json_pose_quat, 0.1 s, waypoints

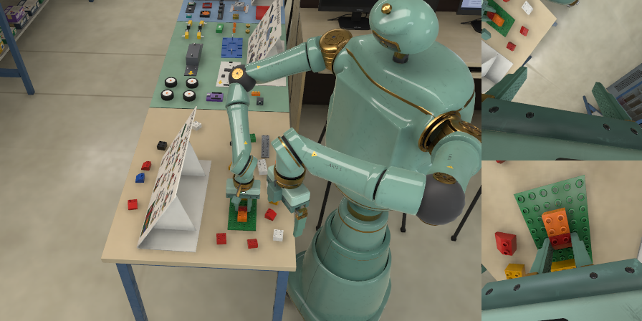R 399 -169 25, 0 -1 -100, 87 -49 1, 31. L 451 149 375, 0 0 -100, 0 100 0, 110. Base. Camera 851 700 1213, -32 -64 -70, -89 45 0
{"right": {"position": [0.399, -0.169, 0.025], "rotation": [0.003, 0.864, 0.503, 0.000], "gripper": 0.031}, "left": {"position": [0.451, 0.149, 0.375], "rotation": [0.002, 0.000, 1.000, 0.002], "gripper": 0.110}, "base": [0.000, 0.000, 0.000]}

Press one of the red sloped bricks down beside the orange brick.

{"right": {"position": [0.399, -0.167, 0.016], "rotation": [0.004, 0.867, 0.499, 0.000], "gripper": 0.020}, "left": {"rotation": [0.000, 0.000, 1.000, 0.000]}, "base": [0.000, 0.000, 0.001]}
